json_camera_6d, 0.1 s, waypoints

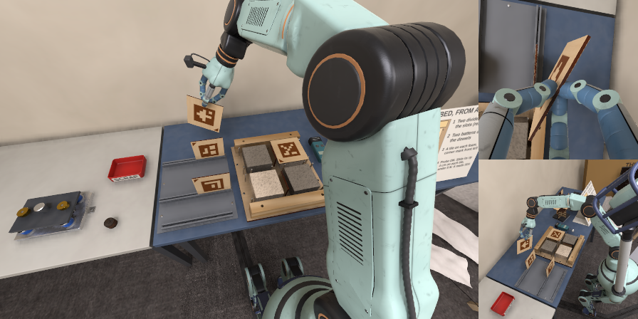R -110 -195 581, -48 49 72, 19 -75 64, 0, tips 0 -10 148, 6 5 146, -6 5 145. Base. Head -12 53. Camera 627, 0 -61 -79
{"arm": {"position": [-0.110, -0.195, 0.581], "rotation": [-0.854, -0.448, -0.263, 0.195, -0.746, 0.637], "gripper": 0.000, "thumb": [0.000, -0.010, 0.148], "index": [0.006, 0.005, 0.146], "middle": [-0.006, 0.005, 0.145]}, "base": [0.000, 0.000, 0.000], "head": [-0.201, 0.918]}

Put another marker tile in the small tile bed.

{"arm": {"position": [-0.083, -0.196, 0.576], "rotation": [-0.817, -0.524, -0.240, 0.261, -0.707, 0.657], "gripper": 0.001, "thumb": [0.001, 0.007, 0.139], "index": [-0.005, -0.008, 0.137], "middle": [0.006, -0.007, 0.137]}, "base": [0.000, 0.000, 0.000], "head": [-0.204, 0.917]}
